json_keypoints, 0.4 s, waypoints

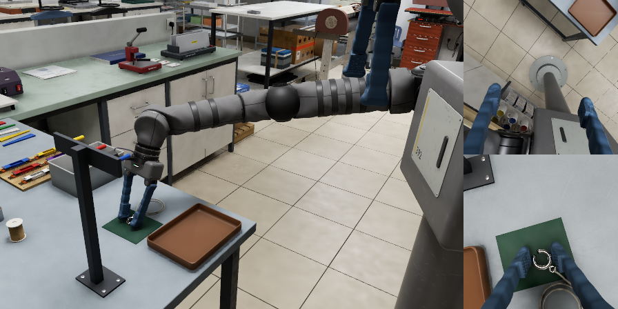R 759 -53 21, 20 32 -93, 85 -52 0, 33. L 293 174 477, 0 0 -100, 5 -100 0, 124. Camera 414 756 631, 10 -89 -44, -99 -13 4
{"right": {"points": [735.7, -90.9, 132.4, 736.6, -38.7, 21.2, 781.7, -66.3, 21.2]}, "left": {"points": [292.6, 173.8, 597.4, 295.9, 101.6, 477.5, 289.2, 245.5, 477.3]}}

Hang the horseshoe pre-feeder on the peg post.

{"right": {"points": [705.5, -85.7, 132.0, 710.8, -34.4, 20.8, 752.2, -63.4, 20.8]}, "left": {"points": [292.6, 173.7, 597.4, 295.8, 101.6, 477.5, 289.2, 245.4, 477.3]}}
